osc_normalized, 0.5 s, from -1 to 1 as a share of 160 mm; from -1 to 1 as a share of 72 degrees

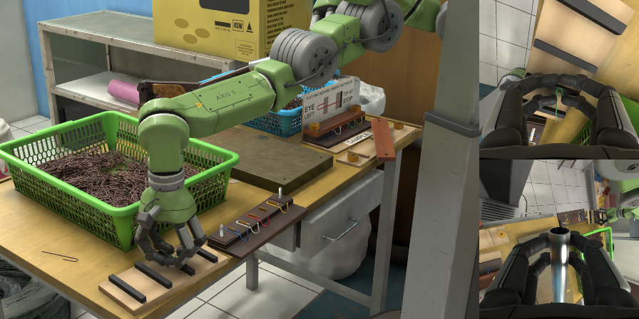R 226 145 280, -45 45 -77, -11 83 55, 0, tips 18 -6 146, 18 3 144, -18 4 145, -18 -4 145. L 30 627 19, -1 1 -100, 79 61 0, 0, tips 18 7 131, 18 -7 131, -18 -10 131, -18 11 130. Base. Camera -819 983 621, 79 -46 -41, -51 -86 -1

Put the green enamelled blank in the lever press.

[0.000, 0.000, 0.000, 0.000, 0.000, 0.000, 1.00, 0.000, 0.000, 0.000, 0.000, 0.000, 0.000, 0.000, 0.000, 0.000, 0.000, 0.000, 0.000, 0.004, -0.003, 0.032, 0.000, 0.000, 0.000, 1.00, 0.000, 0.000, 0.000, 0.000, 0.006, -0.010, 0.000, 0.007, -0.005, 0.000, -0.012, -0.005, 0.000, 0.000, 0.000]
